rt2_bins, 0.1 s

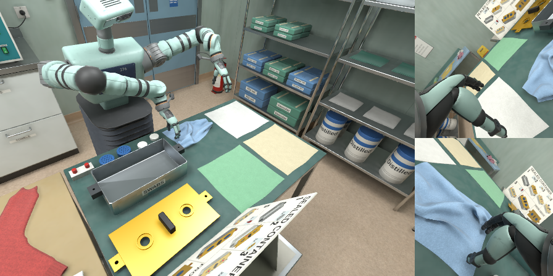R 443 99 867, 1 0 -100, 100 0 1, 56, tips 13 5 105, 18 73 105, 3 73 105. L 440 380 1021, 1 0 -100, -100 1 -1, 81, tips 13 10 103, 18 -89 104, 3 -90 105. Base. Camera 1123 -320 1517, -56 52 -65, 64 76 6

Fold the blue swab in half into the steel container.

0 128 128 127 128 128 128 79 128 128 128 128 128 128 128 128 128 128 128 128 128 128 128 0 128 128 128 128 128 128 128 128 128 128 128 128
